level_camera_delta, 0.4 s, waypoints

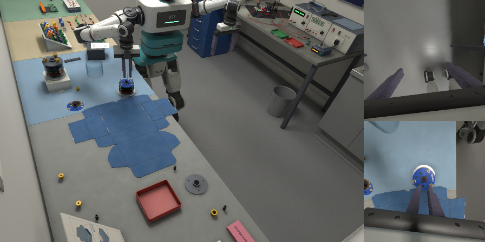R -204 817 1213, 0 100 0, 97 0 25, 19. L 320 713 1393, 0 100 0, -86 0 -51, 128. Base. Camera 948, 8 68 73, 99 -11 0

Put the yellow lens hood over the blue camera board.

R500500500 L500500499500500500500 B562500500
